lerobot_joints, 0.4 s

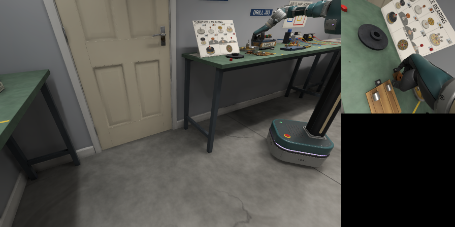R joints 88 49 -95 126 48 -88 84, 492 -122 935, -1 -10 -99, 99 -11 0, 17, tips 15 24 125, 15 69 125, 6 43 74, -10 40 66, -22 39 60. Torso joints 665. Base. Camera 701 1440 1100, 29 -82 -50, -95 -32 -2
{"j1.pos": 88.5, "j2.pos": 49.1, "j3.pos": -95.0, "j4.pos": 126.4, "j5.pos": 47.7, "j6.pos": -87.7, "j7.pos": 84.2, "grip.pos": 18, "thumb_x.pos": 14.5, "thumb_y.pos": 23.9, "thumb_z.pos": 124.8, "index_x.pos": 14.9, "index_y.pos": 69.4, "index_z.pos": 125.4, "middle_x.pos": 6.3, "middle_y.pos": 43.2, "middle_z.pos": 73.7, "ring_x.pos": -9.8, "ring_y.pos": 40.4, "ring_z.pos": 66.1, "little_x.pos": -21.5, "little_y.pos": 38.8, "little_z.pos": 59.6, "t1.pos": 664.9, "forward.pos": 0.0, "left.pos": 0.0, "turn_left.pos": 0.0}

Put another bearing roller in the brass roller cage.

{"j1.pos": 86.4, "j2.pos": 46.9, "j3.pos": -94.7, "j4.pos": 126.9, "j5.pos": 48.0, "j6.pos": -97.7, "j7.pos": 102.0, "grip.pos": 18, "thumb_x.pos": 14.7, "thumb_y.pos": 23.9, "thumb_z.pos": 124.8, "index_x.pos": 14.7, "index_y.pos": 69.3, "index_z.pos": 125.4, "middle_x.pos": 6.6, "middle_y.pos": 43.2, "middle_z.pos": 73.2, "ring_x.pos": -9.8, "ring_y.pos": 40.4, "ring_z.pos": 66.1, "little_x.pos": -21.1, "little_y.pos": 39.3, "little_z.pos": 59.2, "t1.pos": 666.2, "forward.pos": 0.1, "left.pos": 0.2, "turn_left.pos": 0.0}
